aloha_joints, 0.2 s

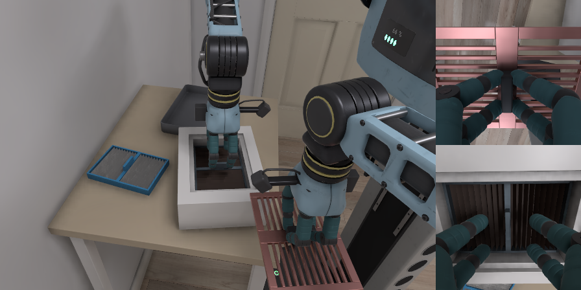R joints 81 42 -100 116 76 -79 -2, 390 -118 103, 0 -1 -100, 20 98 0, 41, tips 19 -28 131, 19 29 131, -19 29 131, -19 -29 131. L joints 80 48 -95 131 -103 85 -18, 331 121 141, -1 -1 -100, -21 -98 1, 5, tips 19 9 130, 19 -12 129, -19 -12 129, -19 9 130. Torso joints 745. Base. Camera 551 350 543, -24 -73 -64, -96 28 4
[1.399, 0.835, -1.664, 2.291, -1.801, 1.476, -0.309, 0.04, 0.019, 0.009, 0.130, 0.019, -0.012, 0.129, -0.019, -0.012, 0.129, -0.019, 0.009, 0.130, 1.405, 0.732, -1.746, 2.026, 1.326, -1.375, -0.038, 0.37, 0.019, -0.028, 0.131, 0.019, 0.029, 0.131, -0.019, 0.029, 0.131, -0.019, -0.029, 0.131, 0.745, 0.000, 0.000, 0.000]

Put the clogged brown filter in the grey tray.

[1.400, 0.835, -1.663, 2.292, -1.799, 1.477, -0.309, 0.00, 0.019, -0.023, 0.107, 0.019, 0.031, 0.091, -0.019, 0.030, 0.092, -0.019, -0.032, 0.096, 1.363, 0.719, -1.775, 1.995, 1.273, -1.332, -0.038, 0.29, 0.019, -0.023, 0.131, 0.019, 0.024, 0.131, -0.019, 0.024, 0.131, -0.019, -0.024, 0.131, 0.745, 0.000, 0.000, 0.000]
